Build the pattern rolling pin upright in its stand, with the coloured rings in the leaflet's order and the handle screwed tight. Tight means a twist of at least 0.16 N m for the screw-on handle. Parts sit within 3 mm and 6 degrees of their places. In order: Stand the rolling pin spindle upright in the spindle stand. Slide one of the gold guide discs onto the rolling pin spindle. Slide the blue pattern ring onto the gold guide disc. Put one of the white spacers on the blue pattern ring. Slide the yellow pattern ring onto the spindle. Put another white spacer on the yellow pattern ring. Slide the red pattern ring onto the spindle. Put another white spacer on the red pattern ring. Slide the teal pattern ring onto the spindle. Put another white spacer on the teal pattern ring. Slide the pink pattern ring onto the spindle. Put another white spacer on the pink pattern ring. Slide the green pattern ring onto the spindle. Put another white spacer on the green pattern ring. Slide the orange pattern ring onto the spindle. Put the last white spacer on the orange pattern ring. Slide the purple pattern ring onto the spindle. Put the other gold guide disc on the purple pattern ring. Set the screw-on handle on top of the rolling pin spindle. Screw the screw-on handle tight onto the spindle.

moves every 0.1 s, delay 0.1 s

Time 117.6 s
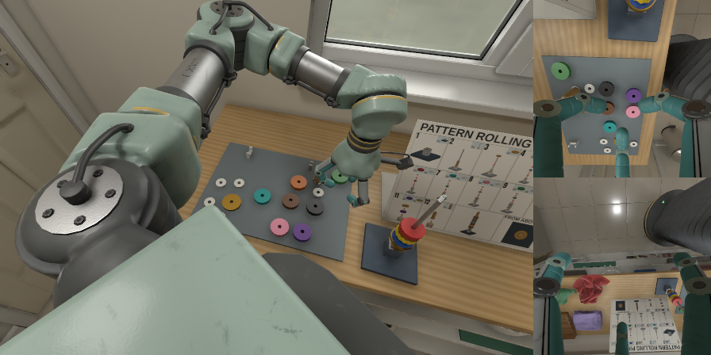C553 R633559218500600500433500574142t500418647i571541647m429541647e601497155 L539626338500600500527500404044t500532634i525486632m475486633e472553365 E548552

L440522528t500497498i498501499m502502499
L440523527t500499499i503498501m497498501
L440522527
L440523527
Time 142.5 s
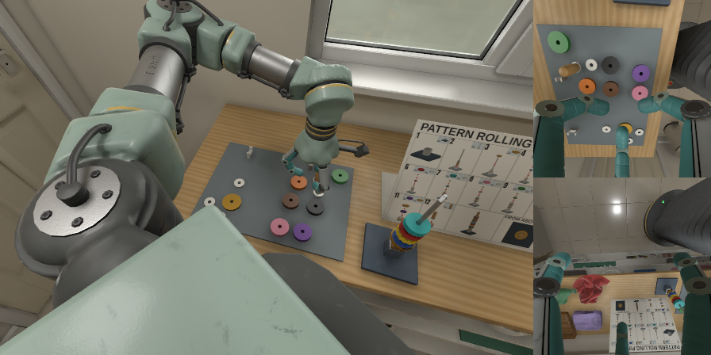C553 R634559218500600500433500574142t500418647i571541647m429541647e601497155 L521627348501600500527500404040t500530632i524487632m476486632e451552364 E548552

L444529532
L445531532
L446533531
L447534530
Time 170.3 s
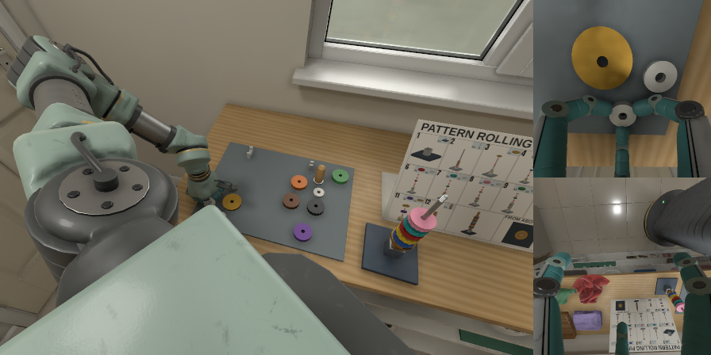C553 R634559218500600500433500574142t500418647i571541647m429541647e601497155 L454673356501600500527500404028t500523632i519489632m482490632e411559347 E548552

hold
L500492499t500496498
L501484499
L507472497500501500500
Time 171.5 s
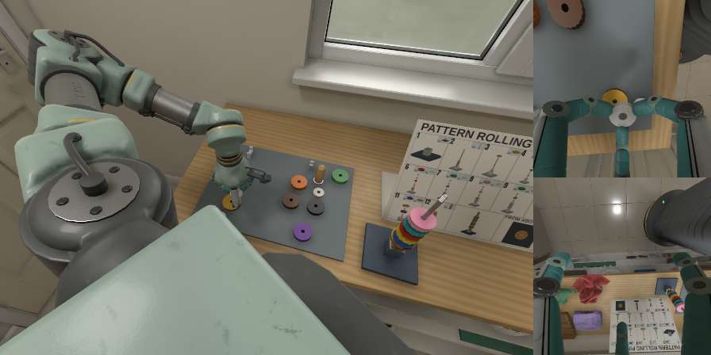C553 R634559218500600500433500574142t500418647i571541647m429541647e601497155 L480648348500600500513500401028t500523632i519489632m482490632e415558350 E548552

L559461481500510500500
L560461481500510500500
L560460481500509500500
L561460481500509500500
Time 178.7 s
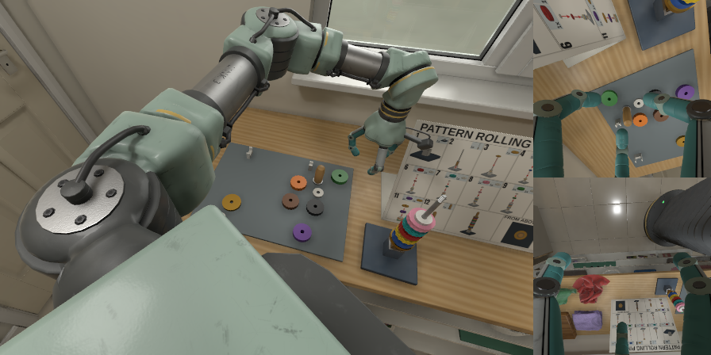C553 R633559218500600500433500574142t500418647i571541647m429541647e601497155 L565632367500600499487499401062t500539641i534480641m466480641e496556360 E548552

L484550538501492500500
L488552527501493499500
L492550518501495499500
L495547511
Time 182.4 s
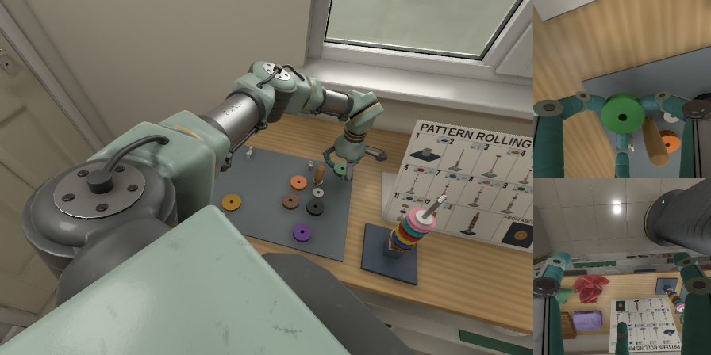C553 R633559218500600500433500574142t500418647i571541647m429541647e600497154 L558658380501600501497501400050t500534637i528484636m472484636e496572358 E548552

L489448471
L491445463
L496444459
L504442458
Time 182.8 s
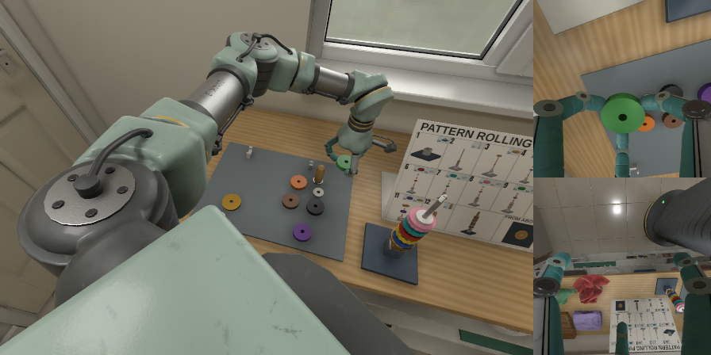C553 R633559218500600500433500574142t500418647i571541647m429541647e601497154 L556641370501600501497501400050t500534637i528484636m472484636e488560362 E548552

L509442459
L515442460
L517442461
L520443462t500494498i494503498m505504498
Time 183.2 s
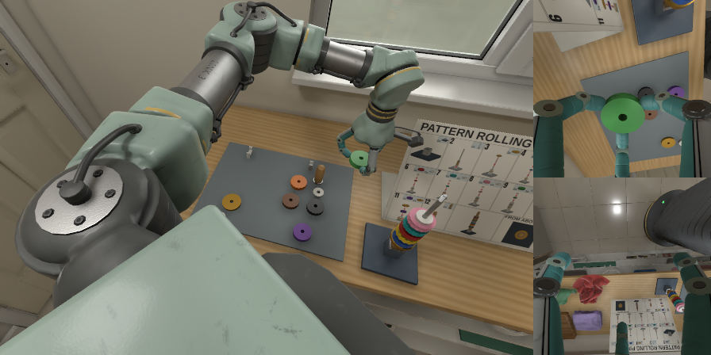C553 R633559218500600500433500574142t500418647i571541647m429541647e601497155 L560624358501600501497501400050t500534637i528484636m472484636e489552363 E548552

L521444461
L523447458
L523451455
L522459453
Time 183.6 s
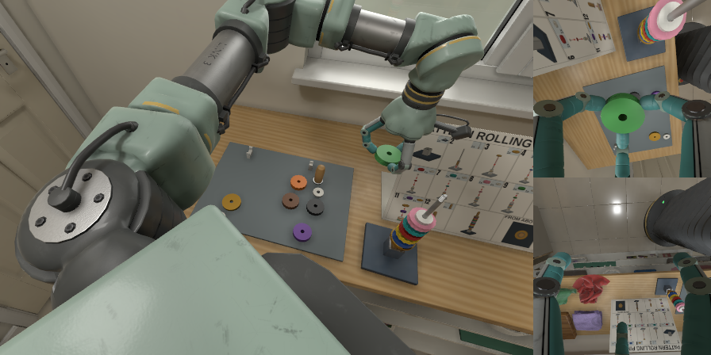C553 R633559218500600500433500574142t500418647i571541647m429541647e600497155 L568604343501600501497501400050t500534637i528484636m472485636e499539358 E548552

L520468451
L519478450
L516485452
L512492461
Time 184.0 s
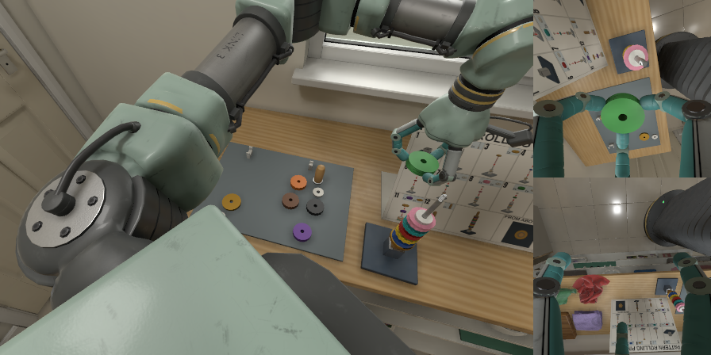C553 R633559218500600500433500574142t500418647i571541647m429541647e600497155 L575596327500600501497501400050t500534637i528484636m472485636e509533353 E548552

L508496472
L503498484
L500499493
hold
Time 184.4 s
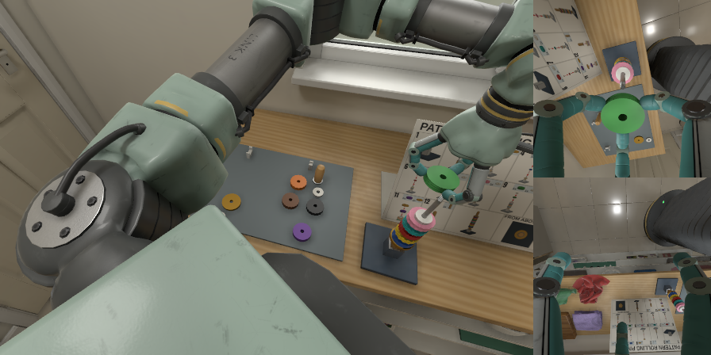C553 R633559218500600500433500574142t500418647i571541647m429541647e600497155 L578595320500600501497501400050t500534637i528484636m472485636e513533350 E548552

hold
hold
Li495504498m505503499
L501500499
L505503497e509508496
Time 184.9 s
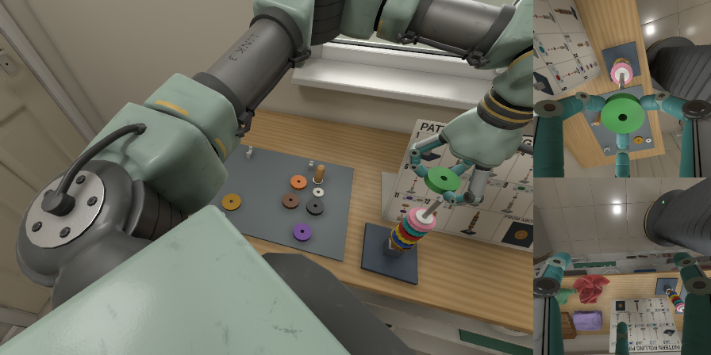C553 R633559218500600500433500574142t500418647i571541647m429541647e600497155 L578595320500600500497500400050t500534637i528484636m471484637e514533350 E548552

L509507495
L512511493
L511514493
L507516495
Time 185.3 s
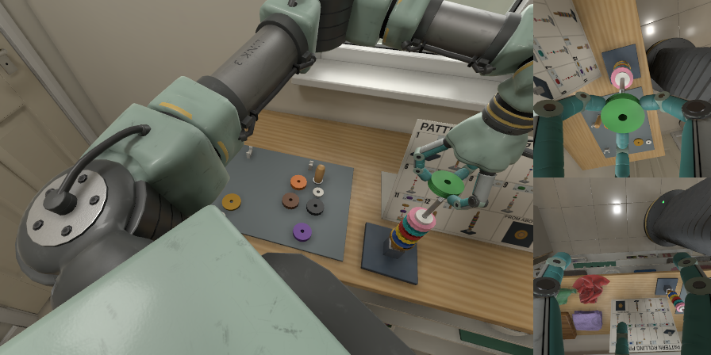C553 R633559218500600500433500574142t500418647i571541647m429541647e600497155 L581598318500600500497500400050t500534637i528484636m471484637e518536348 E548552

L502517497500500500500
L499517499
L498520500
L498523500
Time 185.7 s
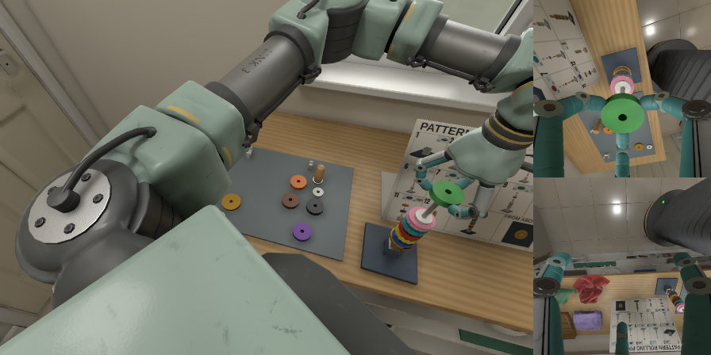C553 R633559218500600500433500574142t500418647i571541647m429541647e600497155 L583604317500600500497500400050t500534637i528484636m471484637e519540348 E548552

L498529500
L498537500
L499537500
L498531500
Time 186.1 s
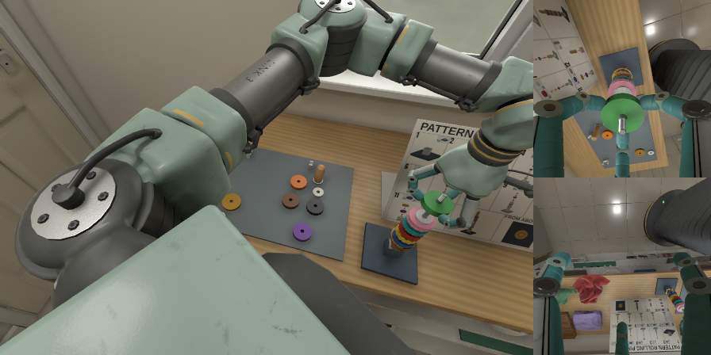C553 R633559218500600500433500574142t500418647i571541647m429541647e600497155 L583614317500600500497500400050t500534637i528484636m471484637e520547348 E548552

L498520500t500497498i498502499m503502499
Lt500500499i499500500m501500500
Lt500502502i501499502m499499502
Lt500502503i501499503m498499503
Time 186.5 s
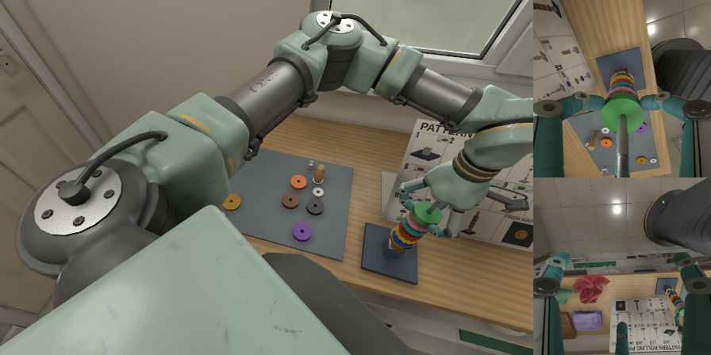C553 R633559218500600500433500574142t500418647i571541647m429541647e600497155 L582621317500600500497500400051t500534637i529484637m471484637e520551348 E548552

hold
Lm500500501
Lt500501501i501500500m500500499
Lt500501500i502499500m499499499
hold
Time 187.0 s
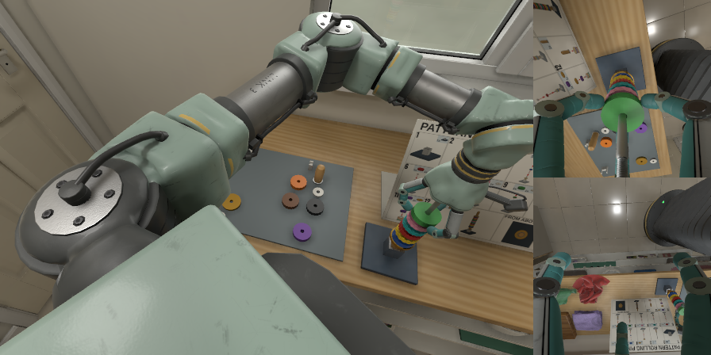C553 R633559218500600500433500574142t500418647i571541647m429541647e600497155 L582621317500600500497500400056t500537640i531482639m469483639e520551348 E548552

Lt500501499m498499500
Li501499500m499499500
Lm499499500
L499498500
L498492500
L496485501
L488479502
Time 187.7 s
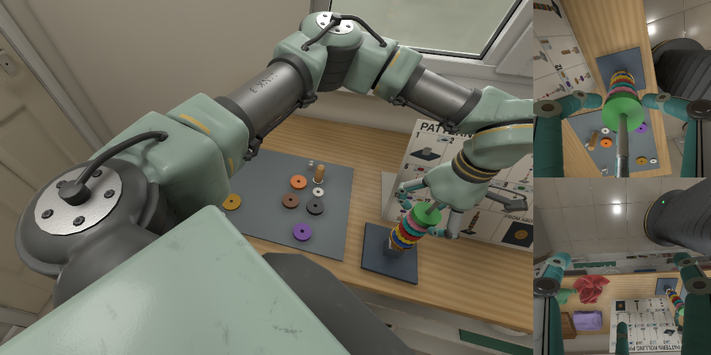C553 R633559218500600500433500574142t500418647i571541647m429541647e600497155 L582620317500600500497500400059t500538639i532481639m468481639e520549348 E548552

L477477504
L461481508
L446488513t500498498i497502495m504502495
L436499517500501500500t500495493i496502494m504502494e448502528
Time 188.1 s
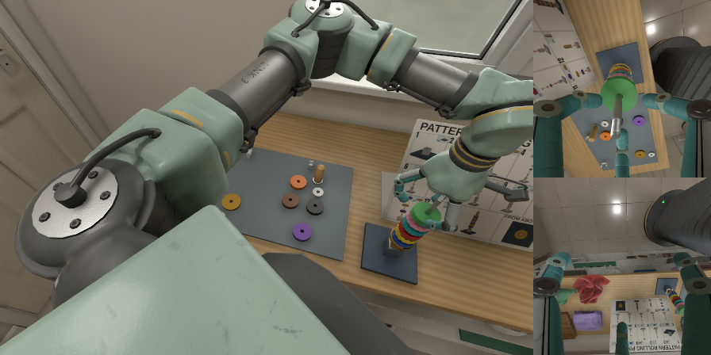C553 R633559218500600500433500574142t500418647i571541647m429541647e600497155 L575614319500600501497501400059t500538639i532481639m468481639e511545354 E548552

L432508520500502501500t500495494i496502494m504502495e442508528
L432518521500503501500i496502497m503502497
L434523522500503501500
L435527521500504501500t500499500
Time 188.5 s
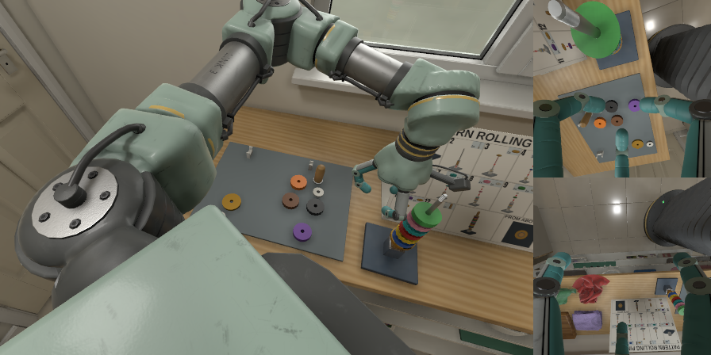C553 R633559218500600500433500574142t500418647i571541647m429541647e600497155 L556616324500600501495501400048t500532633i527484633m472484633e496547360 E548552

L435528522500504500500t500498500m501501500
L435528522500504500500t500500501i499501499
L435528522499503500500t500499500i496503498m504502498
L435528522500503500500t500501500i499501500m501500500
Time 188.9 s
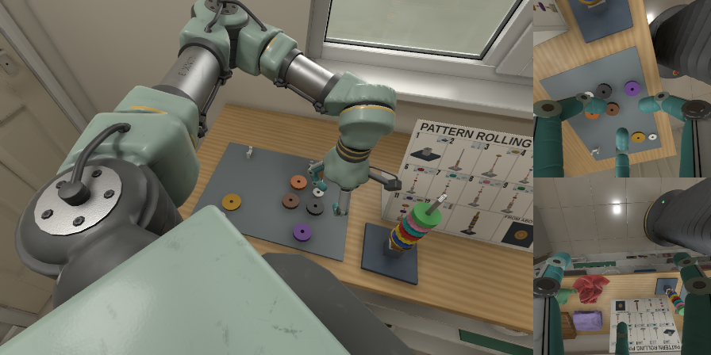C553 R633559218500600500433500574142t500418647i571541647m429541647e601497155 L535625332500600501491501400045t500531633i525485632m474485632e475552365 E548552

L435528521500504500500t500498499i497502499m503502499
L435528520500504500500t500500499i501499501m500500501
L435528518500504501500t500498499i498501499m503502499
L434528516500504501500t500499500i503498501m498499501
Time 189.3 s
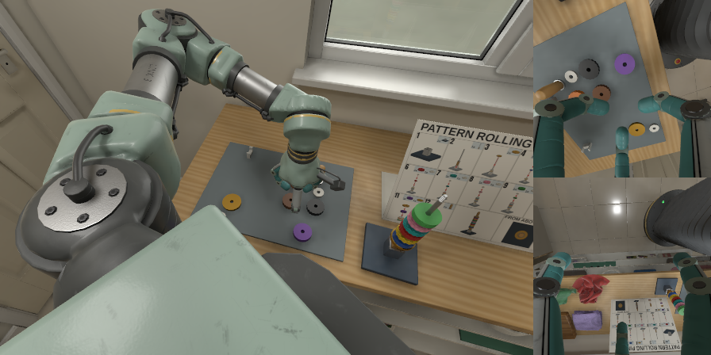C553 R634559218500600500433500574142t500418647i571541647m429541647e601497155 L511636340500600500486500401041t500531633i523487632m476486632e446557363 E548552

L433528514500504500500
L433528511500504500500
L432527507500503500500
L433528502500503500500
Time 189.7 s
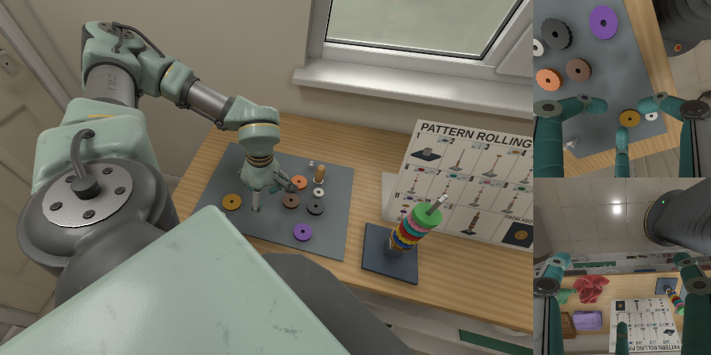C553 R634559218500600500433500574142t500418647i571541647m429541647e601497155 L492645344500600500482500402043t500530633i525485632m475486632e429558357 E548552

L435528497500503500500
L443531494500503500500
L455532493501503500500
L471530495
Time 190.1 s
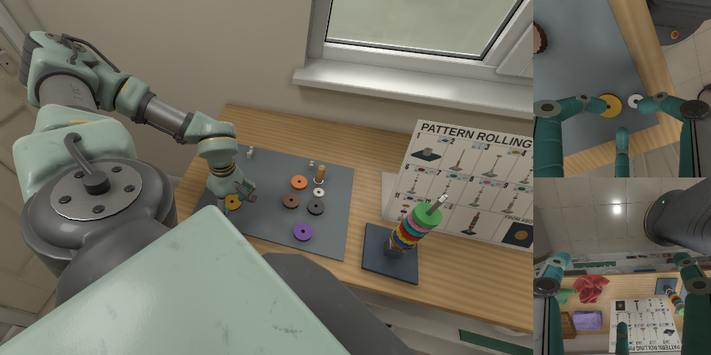C553 R634559218500600500433500574142t500418647i571541647m429541647e602497155 L470656344500600500478500402043t500530633i526485632m475486632e411558346 E548552

L484524497
L494515498
hold
hold
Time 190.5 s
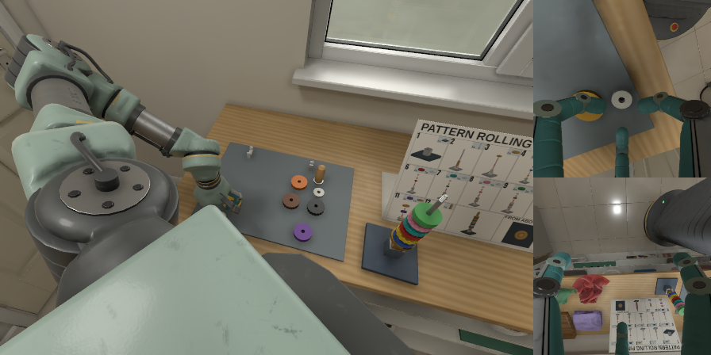C553 R634559218500600500433500574142t500418647i571541647m429541647e601497155 L464664343500600500477500403043t500530633i526485632m475486632e411559347 E548552

L499499499
hold
hold
hold
